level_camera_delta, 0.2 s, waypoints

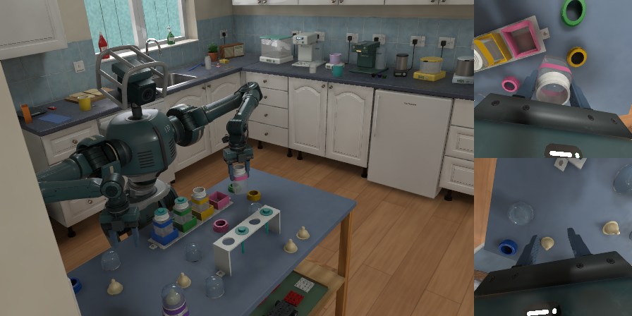R -395 751 1012, 1 100 0, 100 -1 3, 56. L -33 733 1395, 0 100 0, 93 0 36, 55. Base. Camera 867, -2 42 91, 100 6 0

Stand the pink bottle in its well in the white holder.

R479516457499499500500 L461494502500482500496 B500500500
